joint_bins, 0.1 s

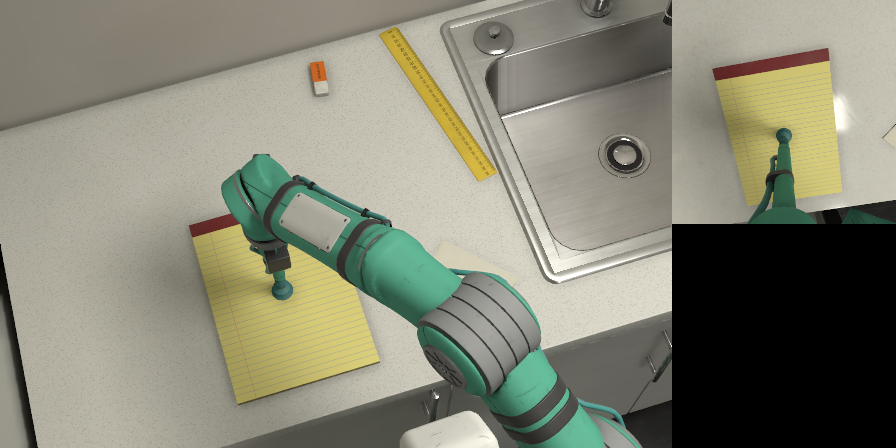R joints -58 17 28 76 -20 70 8, 363 489 9, 0 0 -100, 51 -86 0, 0. Torso joints 533. Camera -244 202 1559, 42 14 -90, 24 -97 -3

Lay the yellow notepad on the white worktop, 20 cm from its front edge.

128 128 128 128 128 128 128 255 128
